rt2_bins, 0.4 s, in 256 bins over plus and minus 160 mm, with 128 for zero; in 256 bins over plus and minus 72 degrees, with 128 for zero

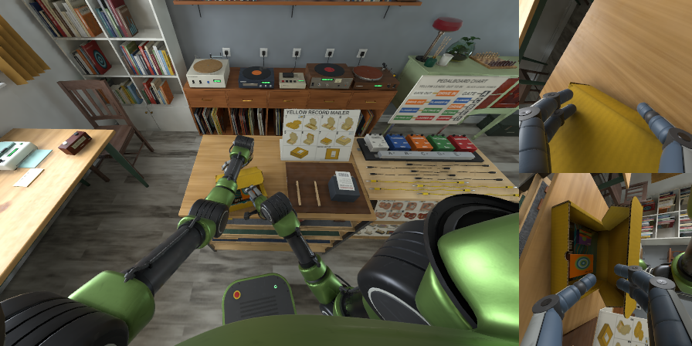R 468 -38 176, 81 34 -48, 44 19 88, 26, tips 0 -22 145, 12 20 147, -12 22 148. L 691 32 86, 9 57 -82, 40 -77 -49, 88, tips 0 54 146, 12 -53 147, -12 -49 147. Base. Head -10 54. Camera 106 -13 833, 58 -10 -81, -17 -99 0

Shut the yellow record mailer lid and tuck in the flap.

0 156 108 163 129 125 131 203 128 128 128 128 128 128 128 126 127 128 128 128 128 128 128 80 128 128 128 128 128 128 128 127 128 128 128 128 128 128
